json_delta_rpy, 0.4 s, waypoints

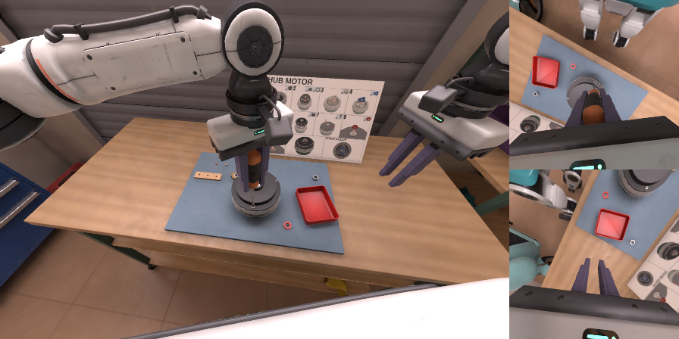R 342 -353 209, 0 1 -100, 100 7 0, 20. L 374 -39 206, 1 0 -100, -35 94 0, 29. Base. Head -8 49. Camera 147 -11 510, 65 -9 -75, -14 -99 0

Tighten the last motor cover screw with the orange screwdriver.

{"right": {"position": {"x": 0.0, "y": 0.0, "z": 0.5}}, "left": {"position": {"x": -0.4, "y": -1.9, "z": -1.1}, "rotation": {"roll": 0.2, "pitch": 0.0, "yaw": -54.6}, "grip": 0.00}, "base": {"forward": -0.1, "left": 0.0, "turn_left": 0.0}}
